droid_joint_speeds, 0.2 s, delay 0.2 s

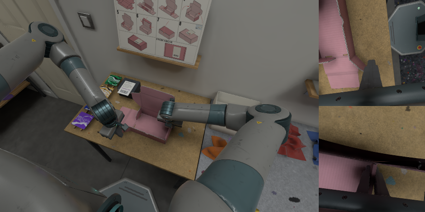R joints 78 32 -115 111 50 -68 93, 569 -156 19, 26 -5 -97, 1 -100 6, 11. L joints 88 19 -128 131 56 -66 31, 400 83 62, 7 0 -100, -100 2 -7, 0. Torso joints 825. Base. Camera 163 -218 791, 54 19 -82, 34 -94 1

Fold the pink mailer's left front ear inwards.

[0.00, 0.00, 0.00, 0.00, 0.00, 0.00, 0.00, 0.94, -0.07, 0.22, 0.20, -0.27, 0.19, 0.00, -0.51, 1.00, 0.002, 0.000, 0.000, 0.00]
